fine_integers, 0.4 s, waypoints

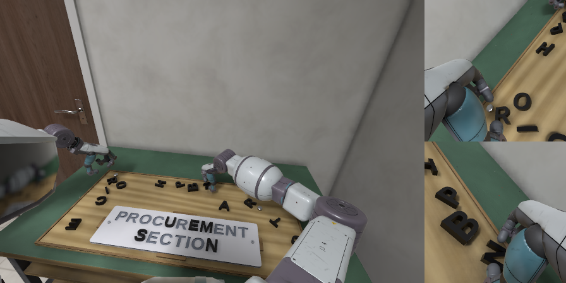R 829 -229 16, 0 0 -100, 92 40 0, 27, tips 24 25 134, 25 91 135, 9 54 93. L 802 287 116, 0 0 -100, -83 56 0, 23, tips 24 -28 134, 25 -88 135, 9 -54 93. Base. Camera 28 -204 689, 89 -4 -46, -2 -100 5
82931,-22876,1580,17199,26280,52,2652,2445,2545,13361,2460,9065,13531,863,5408,9273,80224,28650,11589,-14811,27702,49,2276,2402,-2789,13374,2499,-8780,13503,852,-5430,9264,0,0,0

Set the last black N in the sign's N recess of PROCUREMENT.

82928,-22876,1576,17199,26279,48,1729,2445,3145,13361,2589,8353,13531,864,5409,9285,80228,28653,11580,-14830,27700,32,2276,2417,-2721,13370,2487,-8785,13495,853,-5476,9230,-3,-6,-1
